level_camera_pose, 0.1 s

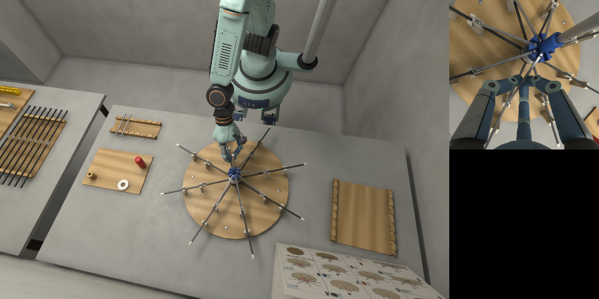R -24 819 406, 8 89 -45, -98 0 -18, 2, tips 0 -11 147, 6 4 146, -7 4 145. Base. Camera 929, -5 88 47, 100 5 0
R494705352508589455402500482002t500500500i500500500m500500500 B500500500

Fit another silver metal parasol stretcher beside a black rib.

R494707351508589455402500482000t500510495i491494494m508496495
